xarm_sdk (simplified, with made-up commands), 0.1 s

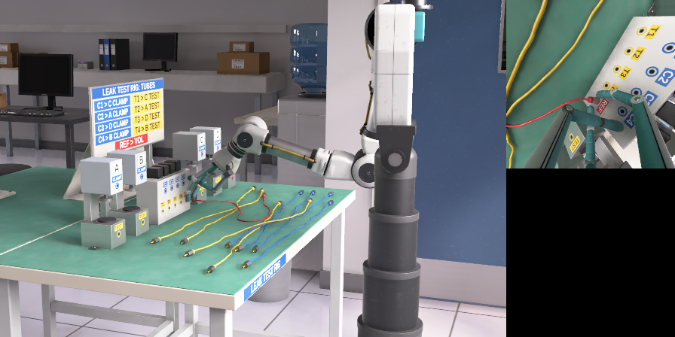R 610 -353 41, 65 -10 -75, 75 -12 66, 49, tips 0 53 154, 18 10 200, -17 10 199. Base. Camera -22 1854 562, 20 -96 -18, -98 -20 0
arm.set_servo_cartesian([610.1, -353.1, 40.9, 139.0, 0.0, 81.2])
arm.set_gripper_position(240)
arm.move_thumb(0.0, 53.1, 154.2)
arm.move_index(17.6, 9.8, 199.6)
arm.move_middle(-17.2, 9.8, 199.5)
base.move(0.0, 0.0, 0.0)

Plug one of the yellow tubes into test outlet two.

arm.set_servo_cartesian([587.1, -366.1, 61.2, 139.0, -0.1, 79.2])
arm.move_thumb(0.0, 53.1, 154.1)
arm.move_index(18.1, 9.8, 199.7)
arm.move_middle(-17.1, 9.8, 199.5)
